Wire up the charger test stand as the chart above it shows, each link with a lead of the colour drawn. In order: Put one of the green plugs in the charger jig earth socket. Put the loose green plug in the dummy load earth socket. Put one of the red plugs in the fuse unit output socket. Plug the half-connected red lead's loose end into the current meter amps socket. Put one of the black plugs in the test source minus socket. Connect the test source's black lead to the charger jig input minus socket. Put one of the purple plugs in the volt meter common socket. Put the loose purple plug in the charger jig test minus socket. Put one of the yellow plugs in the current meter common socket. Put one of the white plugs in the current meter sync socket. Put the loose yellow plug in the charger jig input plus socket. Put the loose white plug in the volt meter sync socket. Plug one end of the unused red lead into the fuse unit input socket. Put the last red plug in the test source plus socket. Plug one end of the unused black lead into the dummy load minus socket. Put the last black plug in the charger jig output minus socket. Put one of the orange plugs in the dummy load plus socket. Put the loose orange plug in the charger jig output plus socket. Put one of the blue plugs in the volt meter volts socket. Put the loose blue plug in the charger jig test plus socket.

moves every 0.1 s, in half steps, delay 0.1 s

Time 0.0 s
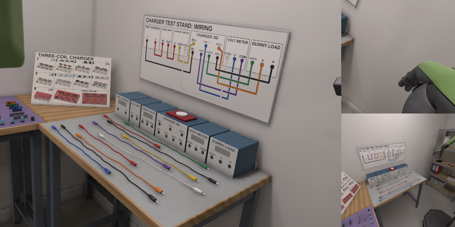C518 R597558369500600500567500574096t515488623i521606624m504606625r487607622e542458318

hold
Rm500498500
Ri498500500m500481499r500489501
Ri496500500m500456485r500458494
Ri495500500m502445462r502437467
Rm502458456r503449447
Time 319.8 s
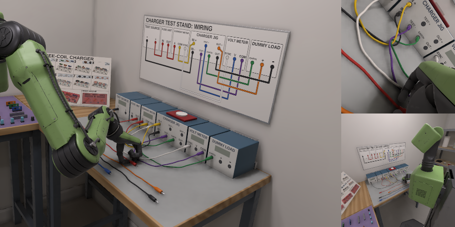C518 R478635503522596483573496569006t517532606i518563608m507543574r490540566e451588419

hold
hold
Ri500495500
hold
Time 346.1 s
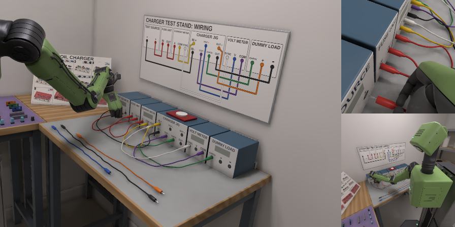C518 R446626607498591542560535428000t518537606i519553608m506544565r490542558e424586533

R507498506
R505498505
hold
hold
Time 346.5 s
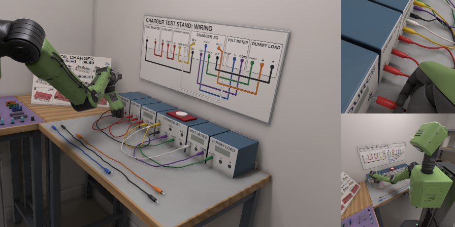C518 R447626608498591542560535428000t518537606i519553608m506544565r490542558e425585534

hold
R507500506
R514500511500498500500
R516498513i501496498
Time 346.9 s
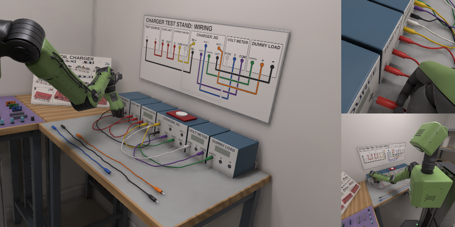C518 R448626609498591542560535428000t517537606i519553608m506544565r490542558e425584535

R515498515t501504498i501495498m500500499
R517496516t501505498i501494497r500501499
R517496516502500500500t501506498m500501498
R517496518502500500500t502507497i502493496r500501498
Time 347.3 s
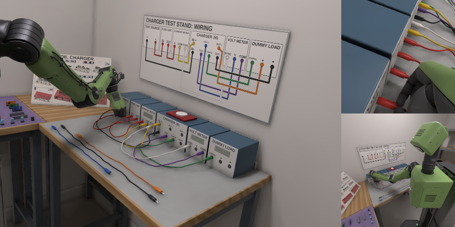C518 R450626610497591542560535428000t517537606i519553608m506545564r489543557e425583537

R519496518t502507496i502492495
Rt503507496i502490494
hold
R505498507t505508497
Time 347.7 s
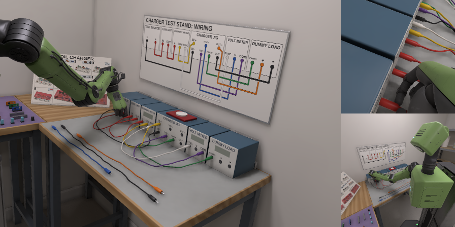C518 R450625611497591542560535428000t513537606i522555610m506545563r489543556e425582537

R498502500
R498502500500498500500
R498502502
hold
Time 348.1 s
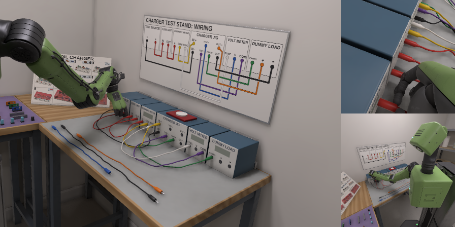C518 R450626610498591542560535428000t515536606i523554610m506545563r489543556e426583536

hold
Rt503508496i497491493r500500501
Rt503503498i496498496m500499504r500498504
Rt503498500i497505498m500499508r500500506
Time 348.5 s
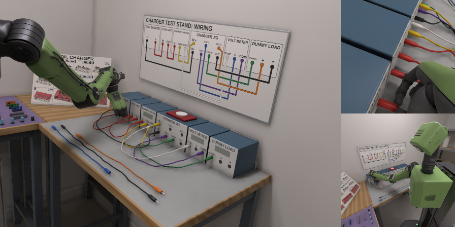C518 R450626610498591542560535428000t515536606i519553608m506545564r489543557e425583536

Rt503496500i499509499m500499509r501498508
Rt503495501i499509500m500500504r501498507
Rt503495501m500500502
Rt500498500m500500502
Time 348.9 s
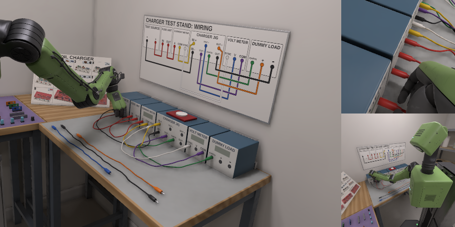C518 R450626611497590542560535428006t518532607i518561607m506544571r490540566e425583536

Rt499500500i499503501
R501490496500500498500m500500502
R500472488503498495500t500501500
R496458481510496492500
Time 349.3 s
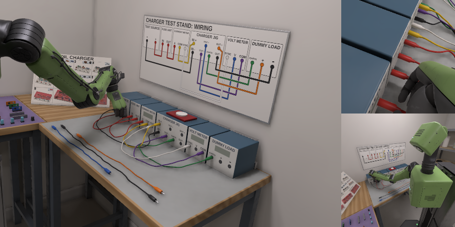C518 R450623610499590543561535429007t517531607i518564608m506544574r490540566e426584535

R491456476517494487500i500499500
R490466471521490486500
R489482465526488485500
R486498450524488484500i500499500
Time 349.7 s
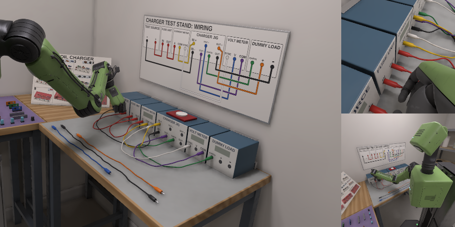C518 R449616604504583556569538438007t518532606i518563608m506544574r490540566e431591524

R486510430515490487500
R486512421509494488500
R487508426508496491500
R490502449508496493500
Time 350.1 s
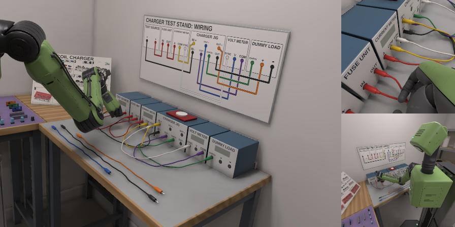C518 R446617590508577564575538446006t518532606i518563608m506544574r490540566e437597506

R495500476
hold
hold
hold
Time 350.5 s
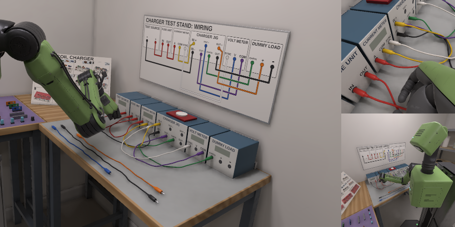C518 R446617587508576565576537447006t518532606i518563608m506544574r490540566e439598503

hold
R500498498
R500490500e500490500
R500478500e500478500
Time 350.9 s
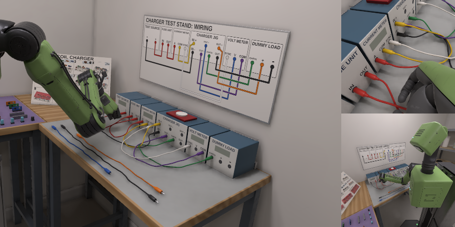C518 R446617587508576565576537447006t518532606i518563608m506544574r490540566e439597503

R500466500e500464500
R498456498e500458502
R500446500e501454504
R500446500e501454504
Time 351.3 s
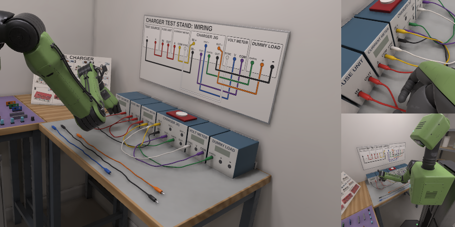C518 R446608587508576565576537447006t518532606i518563608m506544574r490540566e439589504

R500450500e502454502
R500454500e500454500
R500454500e500454500
R500454500e500454500
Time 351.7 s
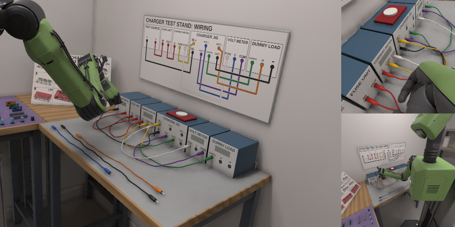C518 R446598587508576565576537447006t518532606i518563608m506544574r490540566e439579504

R500454500e500454500
R500452500e500454500
R500452500e500454500
R500454498e500454500
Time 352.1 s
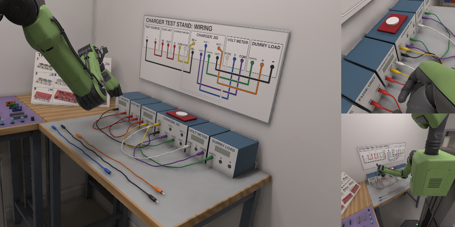C518 R445588587508576565576537447006t518532606i518563608m506544574r490540566e439569504

R500454498e500454500
R500454500e500454500
R500452500e500454502
R500454500e500454500
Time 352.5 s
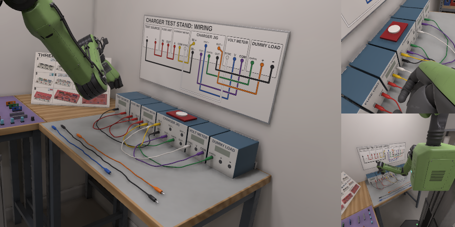C518 R446578587508576565576537447006t518532606i518563608m506544574r490540566e439560504

R500454500e500454500
R500460500e498456498
R500470500e499462496
R500484498e499476496
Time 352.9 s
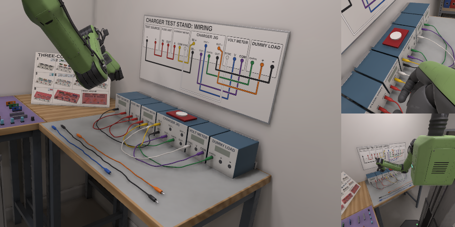C518 R446570587508576565576537447006t518532606i518563608m506544574r490540566e439551503

hold
R500498500
hold
hold
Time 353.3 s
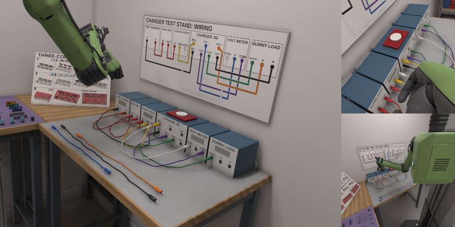C518 R446570587508576565576537447006t518532606i518563608m506544574r490540566e439550503

hold
B500500499
B500500493
B500500482
B500500470
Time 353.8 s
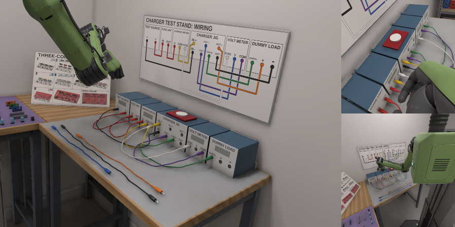C518 R448570585509576565575537446006t518532606i518563608m506544574r490540566e440550501

B500500459
R503500496 B500500450
B500500441
R500500498500502500500 B500500434
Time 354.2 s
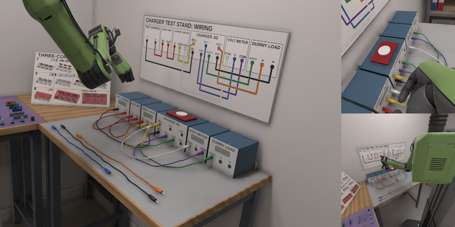C518 R465570571518576563567537436006t518532606i518563608m506544574r490540566e445550490

B500500427
B500500422
B500500418
B500500416
